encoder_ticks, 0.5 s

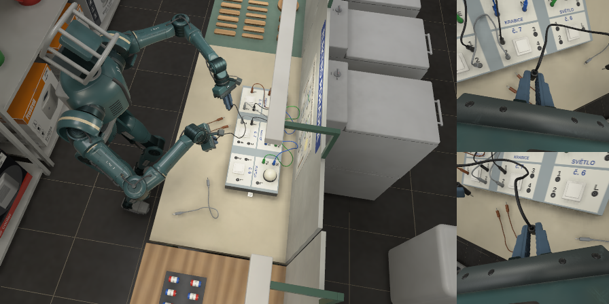R joints 78 34 -74 96 -103 70 34, 544 -60 203, 31 40 -86, 47 -85 -23, 11. L joints 90 41 -89 90 -91 63 21, 578 137 206, 33 -34 -88, -49 -86 15, 11. Torso joints 407. Base. Camera 697 -827 1572, -5 47 -88, 99 17 3
2936,2439,1209,3140,877,2844,2438,11,3075,2519,1035,3070,1010,2767,2290,11,407,0,0,2048

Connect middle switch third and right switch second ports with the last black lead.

2868,2414,1179,3043,752,2699,2369,0,3000,2361,998,2911,857,2610,2327,0,408,0,0,2048
